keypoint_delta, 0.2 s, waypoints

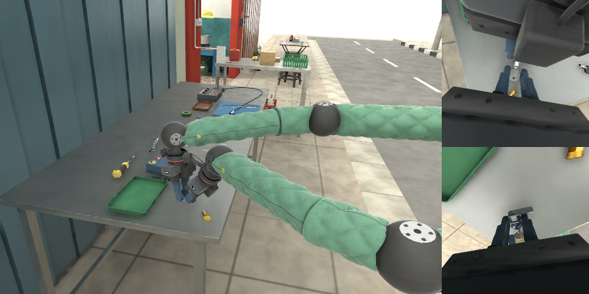R -107 582 883, 12 99 -8, 60 0 80, 24. L -74 573 858, -42 84 35, 61 -3 79, 21. Camera 628, 1 41 91, 100 -3 0

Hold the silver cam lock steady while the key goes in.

R500499500514500518486501480 L498500500488501484513500517
